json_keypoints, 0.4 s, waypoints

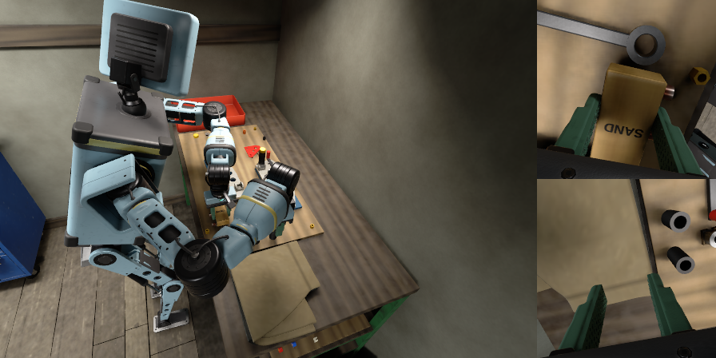R 439 -382 203, 0 0 -100, 2 100 0, 41. L 311 -159 53, 0 -1 -100, -100 -1 0, 49. Base. Camera 164 -874 903, 32 67 -67, 93 -35 9
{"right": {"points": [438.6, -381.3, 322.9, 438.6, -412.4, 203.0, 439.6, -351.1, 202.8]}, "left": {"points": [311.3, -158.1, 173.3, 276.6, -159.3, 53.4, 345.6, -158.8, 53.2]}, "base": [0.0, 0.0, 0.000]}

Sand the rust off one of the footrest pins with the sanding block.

{"right": {"points": [439.0, -381.0, 323.3, 439.1, -412.1, 203.4, 440.1, -350.8, 203.2]}, "left": {"points": [310.9, -150.0, 168.3, 281.2, -151.2, 48.3, 340.2, -150.6, 48.2]}, "base": [-0.2, -0.2, 0.000]}
